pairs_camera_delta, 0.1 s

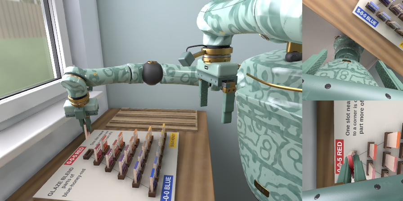R -247 106 819, 2 84 54, 99 -7 7, 7. L 157 22 535, 4 95 31, -20 -29 93, 110. Base. Camera 466, -4 -95 -31

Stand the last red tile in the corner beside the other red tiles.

R: position x=-1 y=+32 z=-7 rotation rx=+0.5 ry=+7.9 rz=+3.0 grip=-7 | L: position x=+0 y=+0 z=+0 | base forward=+0 left=+0 turn_left=+0.0
